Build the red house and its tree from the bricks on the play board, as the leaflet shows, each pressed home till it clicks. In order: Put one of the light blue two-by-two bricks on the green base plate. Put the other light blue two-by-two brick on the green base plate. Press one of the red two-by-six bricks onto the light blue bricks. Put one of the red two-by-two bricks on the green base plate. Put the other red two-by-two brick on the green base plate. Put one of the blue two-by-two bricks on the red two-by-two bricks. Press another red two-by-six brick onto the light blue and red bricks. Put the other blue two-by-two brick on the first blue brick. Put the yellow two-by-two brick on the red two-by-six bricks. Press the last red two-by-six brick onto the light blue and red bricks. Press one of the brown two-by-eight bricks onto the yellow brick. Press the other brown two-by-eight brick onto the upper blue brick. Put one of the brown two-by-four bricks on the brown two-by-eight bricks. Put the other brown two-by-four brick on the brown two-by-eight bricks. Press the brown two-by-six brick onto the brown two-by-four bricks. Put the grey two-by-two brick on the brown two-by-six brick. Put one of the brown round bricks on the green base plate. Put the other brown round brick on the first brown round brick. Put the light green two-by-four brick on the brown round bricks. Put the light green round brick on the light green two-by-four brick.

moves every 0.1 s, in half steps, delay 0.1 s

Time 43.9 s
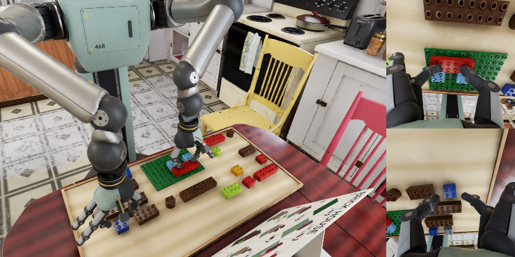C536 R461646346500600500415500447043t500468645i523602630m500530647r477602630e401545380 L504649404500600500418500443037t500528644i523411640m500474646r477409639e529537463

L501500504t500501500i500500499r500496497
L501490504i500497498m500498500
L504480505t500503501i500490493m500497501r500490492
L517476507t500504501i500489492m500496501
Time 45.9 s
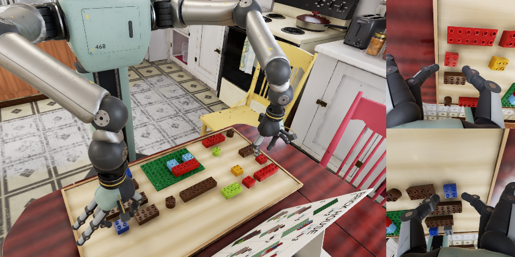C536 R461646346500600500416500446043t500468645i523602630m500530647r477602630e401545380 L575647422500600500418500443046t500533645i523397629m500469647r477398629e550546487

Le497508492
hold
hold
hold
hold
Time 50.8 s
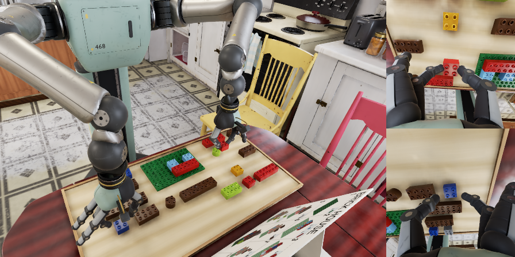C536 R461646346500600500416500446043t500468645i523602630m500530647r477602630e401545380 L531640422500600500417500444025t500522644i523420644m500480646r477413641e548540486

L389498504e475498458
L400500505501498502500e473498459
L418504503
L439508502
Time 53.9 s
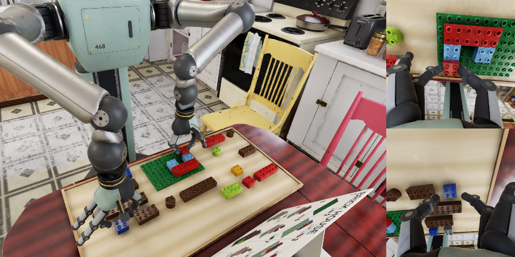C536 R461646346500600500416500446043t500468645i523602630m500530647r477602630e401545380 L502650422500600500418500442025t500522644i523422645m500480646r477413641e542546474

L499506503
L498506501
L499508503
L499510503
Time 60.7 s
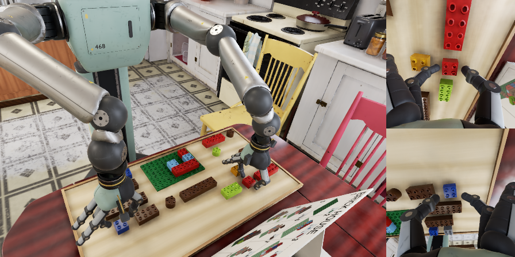C536 R461646346500600500416500447043t500468645i523602630m500530647r477602630e401545380 L558654392500600500562500421043t500531644i523398629m500471646r477398629e526561457

Lt500492500m500508500
Lt500490500m500510500
Lt500495499i500501501m500508498r500501501
Lt500501500i500499500m500499500r500500499
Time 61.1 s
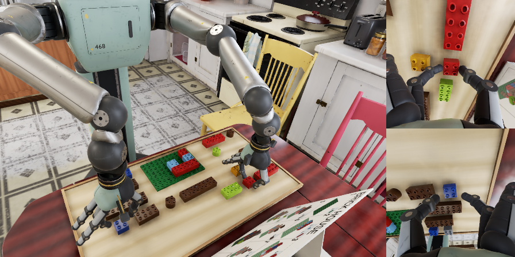C536 R461646346500600500416500447043t500468645i523602630m500530647r477602630e401545380 L558654392500600500562500421029t500524645i523398629m500478646r477398629e526561457

Lt500492498i500502502m500513496r500501501
Lt500482494i500505505m500526490r500504503
L496496506t500475490i500508507m500535483r500506505
L492484507i500508506r500507505
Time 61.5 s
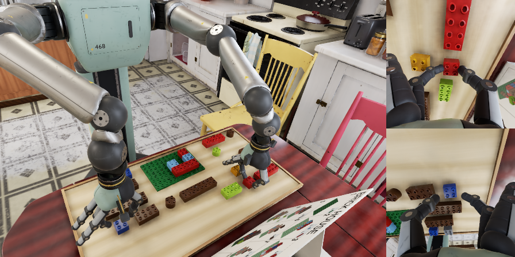C536 R461646346500600500416500446043t500468645i523602630m500530647r477602630e401545380 L558654392500600500562500421026t500523644i523401632m500480646r477401633e526561457

L485470512500496500500t500475490i500507505m500534483r500506505
L462462519500482500500t500476490i500506504r500507505
L436460524500468500500i500507504r500507504e537458534
L423464529500454500500i500507504r500504503e533458535
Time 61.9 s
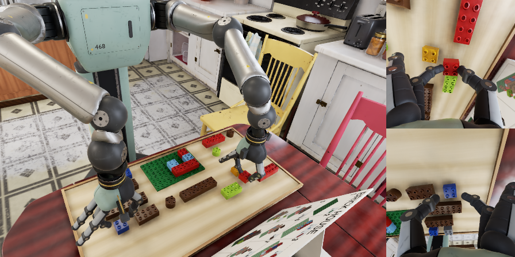C536 R461646346500600500416500446043t500468645i523602630m500530647r477602630e401545380 L551646394500600500571500430025t500522644i523410639m500480645r477411639e534553464

L415470529500442500500i500507504r500505503e522466526
L413480530500436500500i500507504r500505503e512474517
L410484529498434501500i500506503r500502501e506474511
L411488531498434501500r500501501e503480508
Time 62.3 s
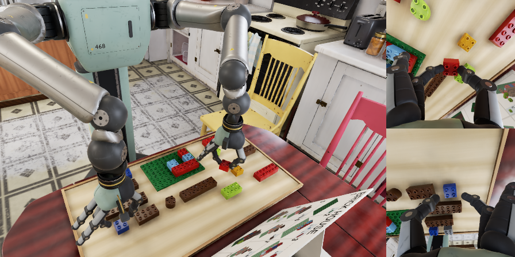C536 R461646346500600500416500447043t500468645i523602630m500530647r477602630e401545380 L532642400501600500595499469025t500522644i523419644m500480645r477415642e538545470

L413490530500436500500r500502501e496484499
L410492529500434500500i500502501r500501500e491490492
L410494529498434501500r500498499e488490489
L413496530499436503500r500501500e488490489
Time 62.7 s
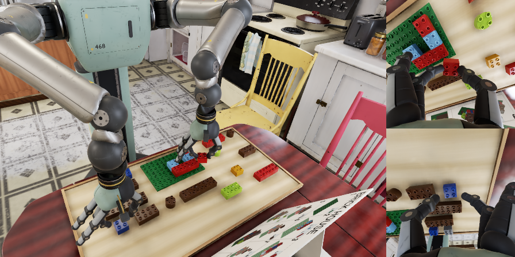C536 R461646346500600500416500446043t500468645i523602630m500530647r477602630e401545380 L513640406501600500599499517025t500522644i523421645m500480645r477415643e537542470

L413496530499436503500e481492483
L419498528500446500500i500501500r500500499e478490480
L419502528500458500500r500502501e478498478
L433508521499476503500r500504502e483510481
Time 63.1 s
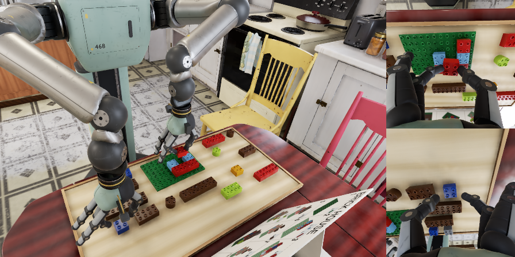C536 R461646346500600500416500446043t500468645i523602630m500530647r477602630e401545380 L497640411501600500586499551025t500522644i523422645m500480645r477417643e535540468

L451512517
L474516511500498500500
L491518505
L501514502
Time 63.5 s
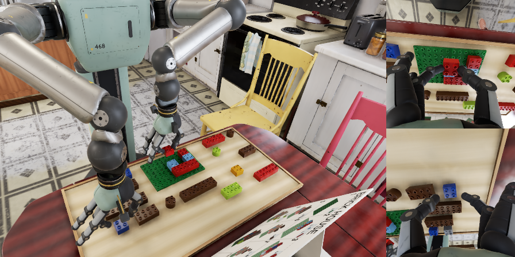C536 R461646346500600500416500446043t500468645i523602630m500530647r477602630e401545380 L488644414501600500582499558025t500522644i523423645m500480645r477421645e531542464

L501508502
hold
hold
hold
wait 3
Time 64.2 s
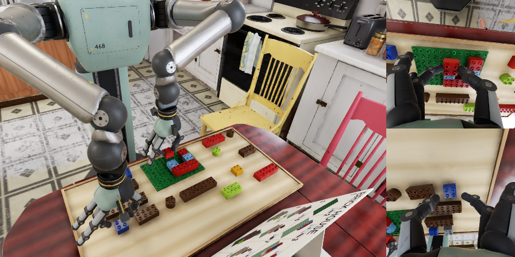C536 R461646346500600500416500447043t500468645i523602630m500530647r477602630e401545380 L488645414501600500582500557025t500522644i523423645m500480645r477421645e532543464

hold
L502498499
hold
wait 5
L500504500
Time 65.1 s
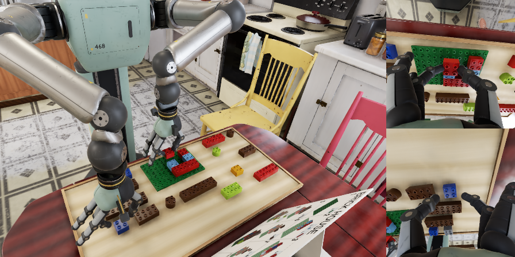C536 R461646346500600500416500446043t500468645i523602630m500530647r477602630e401545380 L488645413501600500582500557025t500522644i523423645m500480645r477421645e532543464

L500508500
L498516501
L499520503
L502518499
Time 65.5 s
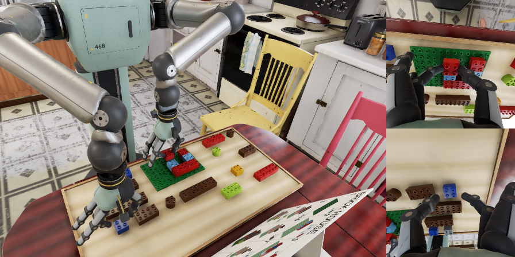C536 R461646346500600500416500447043t500468645i523602630m500530647r477602630e401545380 L488648413501600500582499557025t500522644i523423645m500480645r477421645e531545463

L504512499
L500508500
L500508500
L501506502
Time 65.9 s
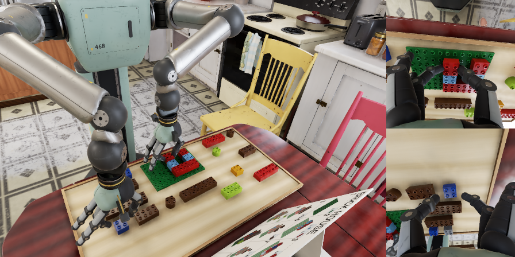C536 R461646346500600500416500446043t500468645i523602630m500530647r477602630e401545380 L488651413501600500582500557025t500522644i523423645m500480645r477421645e531547462

L501506502
L499508503
L499512503
L499516503
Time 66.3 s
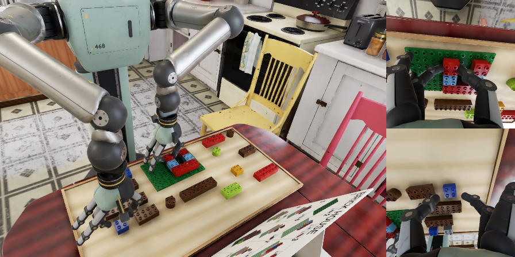C536 R461646346500600500416500447043t500468645i523602630m500530647r477602630e401545380 L488652413501600500582500558025t500522644i523423645m500480645r477421645e531548462

L501520502
L499516503
hold
L499510503
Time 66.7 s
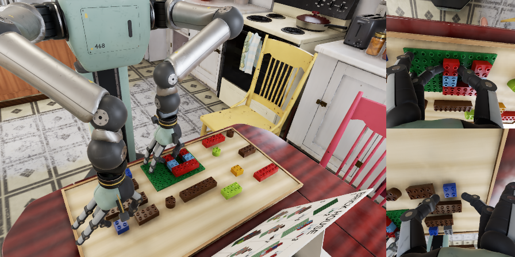C536 R461646346500600500416500446043t500468645i523602630m500530647r477602630e401545380 L488653413501600500582500558025t500522644i523423645m500480645r477421645e531549462

L499504503
hold
hold
hold
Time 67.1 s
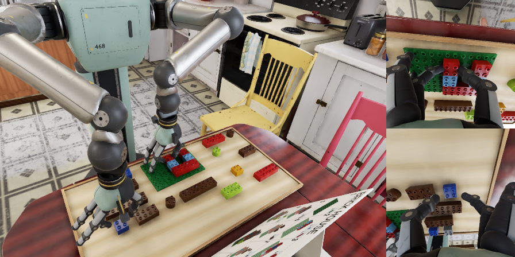C536 R461646346500600500416500446043t500468645i523602630m500530647r477602630e401545380 L488653413501600500582500558025t500522644i523423645m500480645r477421645e531548462

R498514505500496500500
R496530508500490500500
R498536505
R499530503
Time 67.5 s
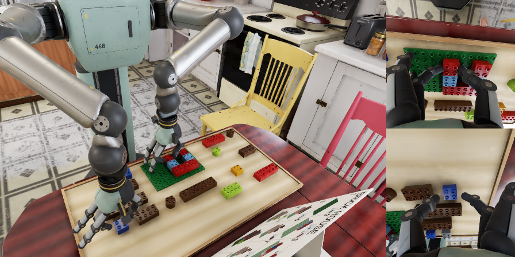C536 R461651347500600500418500443043t500468645i523602630m500530647r477602630e402548380 L488653413501600500582500558025t500522644i523423645m500480645r477421645e531548462

R499518503
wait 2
Rt500501500m500498500 L499502503t500482493m500527488r500501500
Rt500505500m500494500 L499500503t500494498m500510497
Rt500508500m500491500 Lt500501500m500500501r500499500
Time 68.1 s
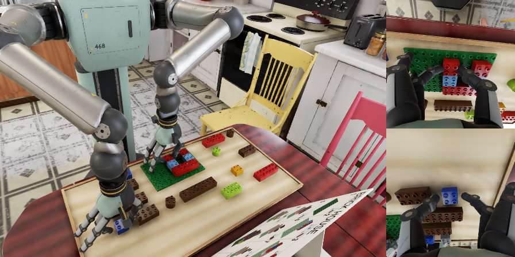C536 R461654347500600500418500443042t500469645i523602630m500529647r477602630e402549380 L488652413501600500582500558025t500523644i523423645m500480645r477422645e531548462

Rt500511500m500495500 L501500502m500499500r500499500
Rt500505500m500494500
Rt500501500m500499500 Lt500501500
Rt500507498i500499500m500484495r500499500 L499496503t500503500m500498500
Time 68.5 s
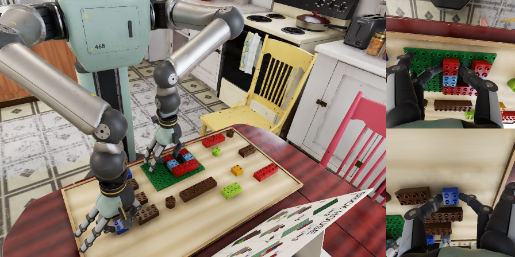C536 R461654347500600500418500443029t500476645i523602630m500523647r477602630e402549380 L488653413501600500582500558030t500525644i523423645m500477646r477421645e531548462

Rt500517493i500496503m500471487r500496503 L499492503t500506500i500492496m500494500r500492496
Rt500525489i500494505m500463480r500494505 L499480503t500507500i500486492m500492500r500487492
R499496503i500494505m500465481r500494505 L504468501t500504501i500486492m500495501r500483489e502478506
R502484506t500525489i500496503m500464481r500496503 L531464498500506500500i500487492r500485489e512470517
